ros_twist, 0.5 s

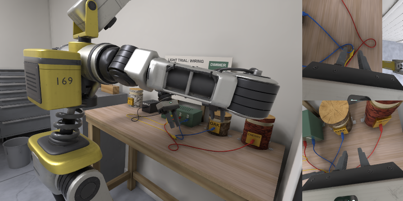R 470 -349 135, 51 1 -86, 1 -100 0, 32. L 393 -183 68, -8 -57 -82, -99 14 0, 32. Base. Camera -266 -571 352, 75 62 -22, 65 -76 7

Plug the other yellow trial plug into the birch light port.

right_twist: {linear: {x: 0.000, y: 0.000, z: 0.000}, angular: {x: 0.00, y: 0.00, z: 0.00}}
right_gripper: {position: 0.032}
left_twist: {linear: {x: -0.007, y: -0.006, z: -0.073}, angular: {x: 0.00, y: 0.00, z: -0.23}}
left_gripper: {position: 0.032}
cmd_vel: {linear: {x: 0.000, y: 0.000}, angular: {z: 0.000}}
